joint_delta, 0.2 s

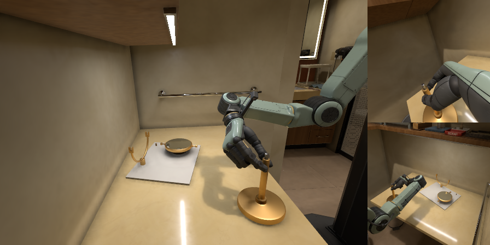R joints 13 23 79 64 -98 -13, 597 113 144, -44 69 -57, 84 54 0, 2, tips 20 41 149, 22 71 150, 8 52 88, -13 49 78. Torso joints 668. Base. Camera 886 499 426, -17 -93 -33, -98 19 -4

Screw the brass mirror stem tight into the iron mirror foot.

R500501498499501499498t506545476i509459476m500500496r500500496
